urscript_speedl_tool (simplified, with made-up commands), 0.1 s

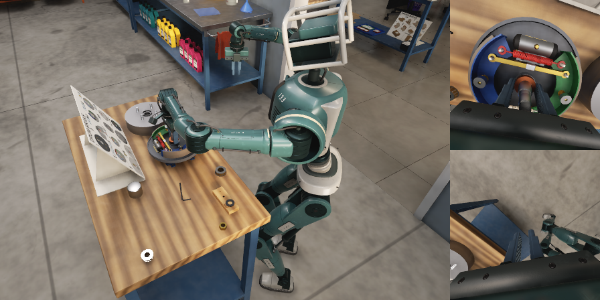R 60 742 1412, 0 100 0, 100 0 -1, 16. L -218 867 1050, 0 100 0, -50 0 87, 41. Base. Camera 947, 0 67 75, 100 -1 0

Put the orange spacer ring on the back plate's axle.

right: speedl(in_tool([0.000, 0.000, 0.000, 0.00, 0.00, 0.00]), a=5)
right: rq_move(218)
left: speedl(in_tool([0.001, 0.002, 0.013, 0.00, 0.00, 0.00]), a=5)
left: rq_move(184)
set_base([0.000, 0.000, 0.00])
